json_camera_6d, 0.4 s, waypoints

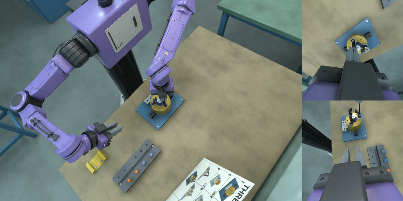R -146 115 758, 58 -22 79, 74 56 -38, 20. L 58 -16 804, 16 42 89, -99 11 12, 3. Base. Camera 898, -15 -41 -90
{"right": {"position": [-0.146, 0.115, 0.758], "rotation": [0.357, -0.801, -0.481, 0.736, 0.558, -0.384], "gripper": 0.020}, "left": {"position": [0.058, -0.016, 0.804], "rotation": [0.043, 0.902, -0.429, -0.987, 0.106, 0.123], "gripper": 0.003}, "base": [0.000, 0.000, 0.000]}

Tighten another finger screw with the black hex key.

{"right": {"position": [-0.145, 0.115, 0.758], "rotation": [0.356, -0.801, -0.481, 0.735, 0.558, -0.385], "gripper": 0.020}, "left": {"position": [0.063, -0.014, 0.807], "rotation": [-0.848, 0.520, -0.101, -0.508, -0.746, 0.430], "gripper": 0.000}, "base": [0.000, 0.000, 0.000]}
